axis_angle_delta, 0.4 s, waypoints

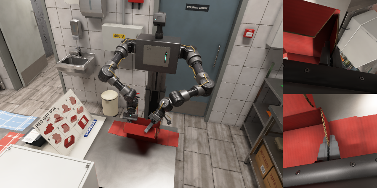R 558 -115 917, 56 1 -83, 1 -100 0, 2. L 702 45 1082, 59 -47 -65, 74 -1 68, 2. Base. Camera 1516 159 1930, -81 -16 -57, -21 98 4

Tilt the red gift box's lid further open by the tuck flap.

right position: 0.1 0.0 -0.3; rotation: 0.31 0.75 -0.58 0.1; gripper: 0.0
left position: 1.0 0.0 -2.6; rotation: 0.01 -1.00 0.06 5.1; gripper: 0.0
base: 0.0 0.0 0.0
